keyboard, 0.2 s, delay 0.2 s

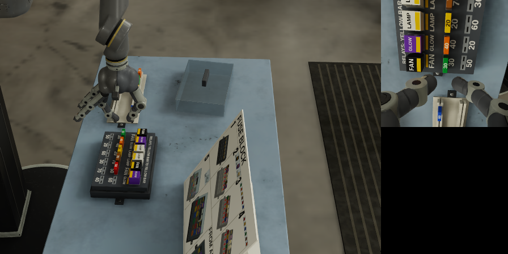R -201 1061 1326, 0 100 -1, -100 0 4, 20, tips 0 -23 175, 30 124 157, 0 21 178, -30 124 158. Camera 2027, 0 64 77, 100 0 0

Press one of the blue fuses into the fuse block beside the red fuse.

> d4 f2 w43 index 0 1 -1
